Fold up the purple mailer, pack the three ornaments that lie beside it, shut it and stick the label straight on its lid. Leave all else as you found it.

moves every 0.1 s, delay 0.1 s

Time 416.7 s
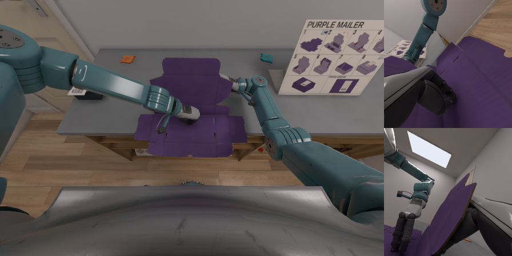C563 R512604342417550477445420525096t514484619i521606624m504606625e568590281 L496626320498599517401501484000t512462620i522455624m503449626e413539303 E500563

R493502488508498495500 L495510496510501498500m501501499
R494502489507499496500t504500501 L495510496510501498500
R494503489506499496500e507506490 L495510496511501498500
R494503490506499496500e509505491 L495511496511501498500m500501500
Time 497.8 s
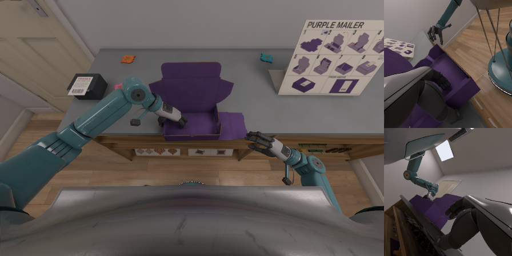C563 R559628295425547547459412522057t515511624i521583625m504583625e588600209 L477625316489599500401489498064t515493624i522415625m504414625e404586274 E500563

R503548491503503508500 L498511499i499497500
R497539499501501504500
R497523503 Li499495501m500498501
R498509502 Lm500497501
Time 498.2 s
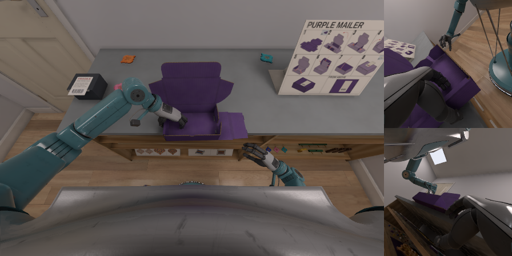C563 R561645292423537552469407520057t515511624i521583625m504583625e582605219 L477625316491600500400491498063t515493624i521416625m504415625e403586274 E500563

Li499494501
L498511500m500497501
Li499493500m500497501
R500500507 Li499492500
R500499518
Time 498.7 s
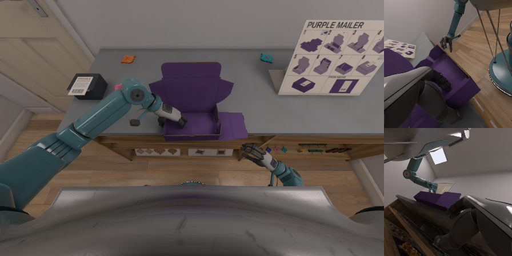C563 R560646292423537551469407520057t515511624i521583625m504583625e582605221 L477625316491600500400491498063t515493624i521416626m504414625e403586274 E500563

R500495523 Li499491500m500496501
R501489521499500498500e506498504
R502482514498498496500 Li499490500
R503477507497497495500
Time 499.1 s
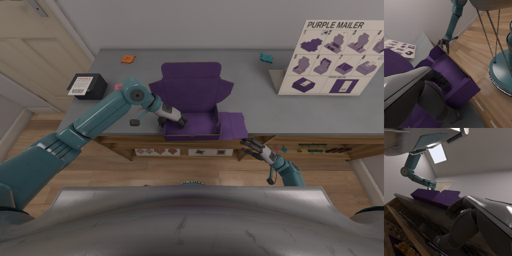C563 R560644300423538551468408521057t515511624i521583625m504583625e583605225 L477625316491600500400491498064t515493624i521416626m504414625e403586274 E500563

R502474504496496495500 Li499490499
R501473504497495495500 Li499489499
R498474507497493495500
R496475509497492495500 Li499489499m500496501
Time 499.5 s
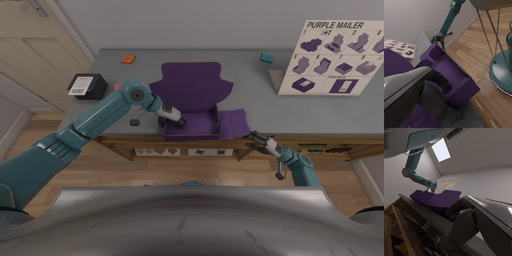C563 R561634302423547544459412523057t515511624i521583625m504582625e588603220 L477625316491600500400491498064t515493624i521415625m504413625e403586274 E500563

R494475511498490496500m500501500 Li499488499
R491476512499489497500
R487476513499488497500m500502500
R485477514499488497500e513495523
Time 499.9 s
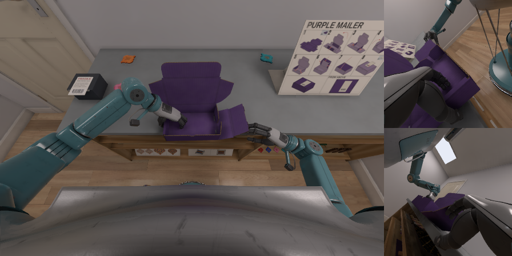C563 R558623305421553532451415519057t515511624i521583625m504582625e594601224 L477625316491600501400491498065t515493624i521414625m504413625e403586274 E500563

R482479513499488498500 Li500489499
R480481512499487499500
R477483512499486499500
R475486511500486498500
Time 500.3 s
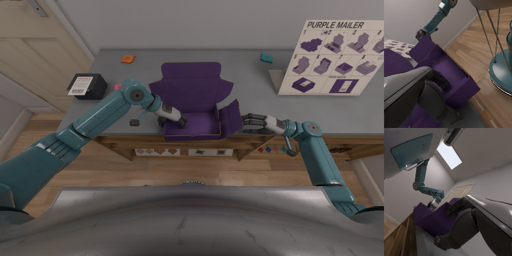C563 R551614310419556517445417511057t515511624i521583625m504582625e597599234 L477625316491600501400491498066t515493624i521412625m505413625e403586274 E500563

R472491509500488499500 Li500492499m499496501
R470496505500491500500 Li500492500
R470499503500494499500m500499500 Li500493500
R471501502500496498500
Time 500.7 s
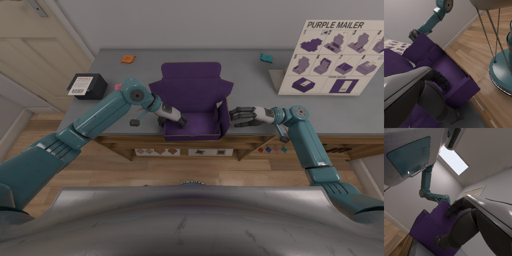C563 R539610312418557502443418501057t515511624i521582625m504584625e595599245 L477625316491600501400491498066t515493624i521411625m505413625e403586274 E500563

R474503501500497495500 Li501494500
R479505501500499490500
R483506501500500485500i499502500 Li501495500
R487506501500501483500i499502500 Lm499496501
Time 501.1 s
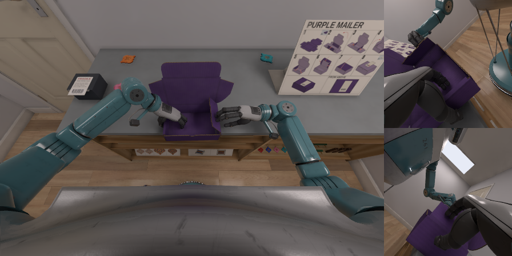C563 R529611313423563499437423498056t515511624i521581625m504581625e592600248 L477625316491600501400491498066t515493624i521411625m504413625e403586274 E500563

R490506501501500482500i500501500m500502501 Li501495500
R493505501500500481500m500502501e512491509 Li501496500
R495504501500500485500i501500500m500502501e510492508
R498503501 Li501497500
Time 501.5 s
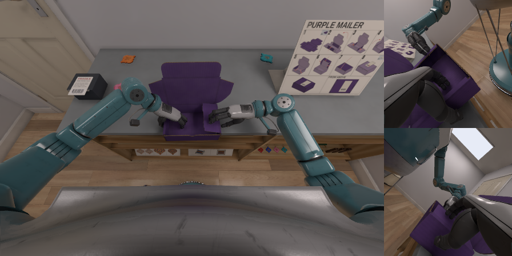C563 R525613313442581499419442498057t515511624i521583625m504582625e595597251 L477625316491600501400491498066t515493624i521411625m504413625e403586274 E500563

R500502500500500498500
R500501501m500501500 Lm498496501
L498511499i500497500
Rt500503500i500497500m500497500 Li500498500
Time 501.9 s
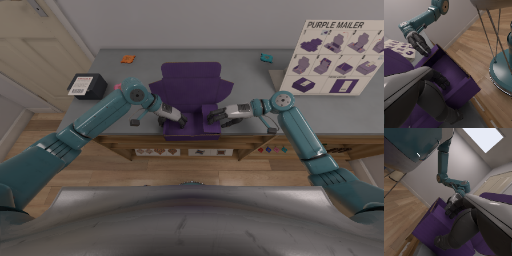C563 R525614312447585499415447498058t515511624i521583625m504584626e597596252 L477625316491600501400491498066t515493624i521412625m504413625e403586274 E500563

R498503501500500495500t500504500i500495500m500495500 Lm499496501
R496504501500500491500 Li501498500
R496504501500500489500i500499500m500499500 Li501499500
R496504501500500489500t500505500i499497500m500499500
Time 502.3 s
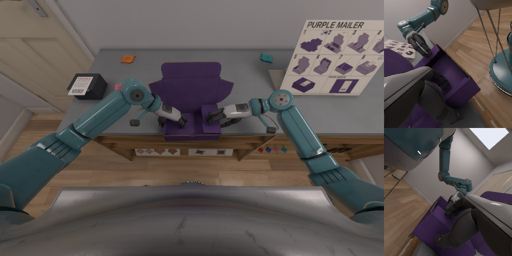C563 R524615313452588500412452498052t515514624i521579625m504581626e597596254 L477625316491600501400491498066t515493624i521412625m504413625e403586274 E500563

R498503501500500493500t500506500
R499502501t500506500i500496500m500497500
Rt500498500i500501500 Li501500501m500496501
Rt500496500i500501500
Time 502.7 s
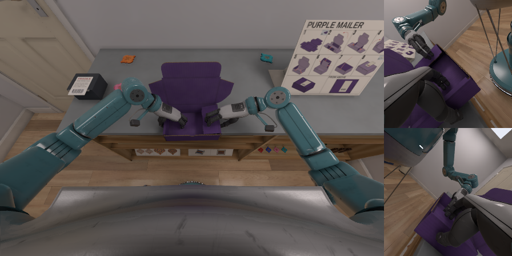C563 R523616312461592500408461498045t515519624i521577625m504580626e597594256 L477625316491600501400491498066t515493624i521412625m504413625e403586274 E500563

Rt500495500i500501500
R500502501500500498500t500503500i500497500
R499505501500500494500t500508499i500495499m500497499 Li501501500
R499507501500500490500
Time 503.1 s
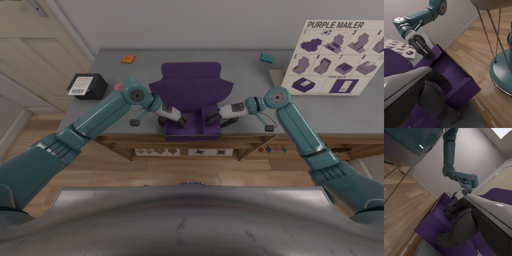C563 R523616313462593500407462498048t515516624i521578625m504579626e597594256 L477625316491600501400492498066t515493624i521412626m504413625e403586274 E500563

R499507501500501489500t500506500i500496500
R499506501500501492500i500496500m500498500
R500504501500500496500m500498500 Li500502500
R500503501
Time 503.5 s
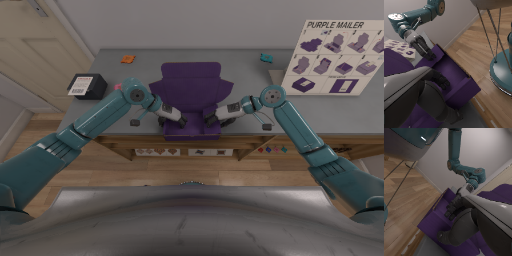C563 R523618313474597500403474498039t515522624i521575625m504577625e597593259 L477625316491600501400491498066t515493624i521412625m504413625e403586274 E500563

Li500502501
Rt500501500i500498500
R500503501499500499500 Li500502501
R500507501500500494500t500503499i500497499
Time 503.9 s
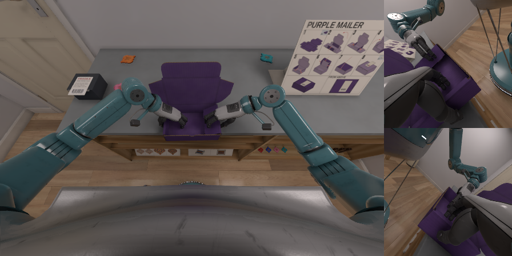C563 R523618313476597500403476498037t515523624i521574625m504576625e597593260 L477625316491600501400491498066t515493624i521412625m504413625e403586274 E500563

R501510501500500489500
R501508500500500491500 Li500503500
Rt500503500i500497500m500498500
hold
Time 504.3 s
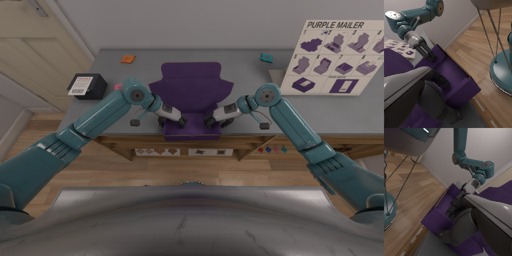C563 R524620313486599500401486498034t515525623i521572624m504575625e596592262 L477625316492600501400492498066t515493624i521412625m504413625e403586274 E500563

Li500503501
R500502501t500503500i500496500m500498500 Lm500495502
hold
R501504500500500496500m500498500
